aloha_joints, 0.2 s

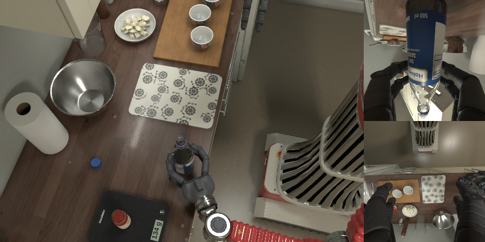R joints 140 11 -115 77 -41 91 146, 471 -23 421, 0 0 -100, 0 100 0, 126, tips 18 -74 147, 18 74 147, -18 74 147, -18 -74 147. L joints 17 46 -11 83 -51 51 8, 593 314 117, 60 -80 -9, 80 60 0, 57, tips 18 37 146, 18 -36 146, -18 -36 146, -18 37 146. Torso joints 517. Camera 455 667 1152, 15 -40 -90, -97 -24 -5
[0.302, 0.810, -0.197, 1.445, -0.894, 0.894, 0.132, 0.45, 0.018, 0.037, 0.146, 0.018, -0.036, 0.146, -0.018, -0.036, 0.146, -0.018, 0.037, 0.146, 2.444, 0.187, -2.011, 1.347, -0.717, 1.583, 2.543, 1.00, 0.018, -0.074, 0.147, 0.018, 0.074, 0.147, -0.018, 0.074, 0.147, -0.018, -0.074, 0.147, 0.517]

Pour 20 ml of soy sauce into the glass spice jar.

[0.301, 0.810, -0.196, 1.444, -0.893, 0.895, 0.132, 0.33, 0.018, -0.001, 0.132, 0.018, 0.017, 0.122, -0.018, 0.017, 0.122, -0.018, -0.016, 0.122, 2.443, 0.186, -2.011, 1.347, -0.717, 1.583, 2.543, 1.00, 0.018, -0.074, 0.147, 0.018, 0.074, 0.147, -0.018, 0.074, 0.147, -0.018, -0.074, 0.147, 0.517]
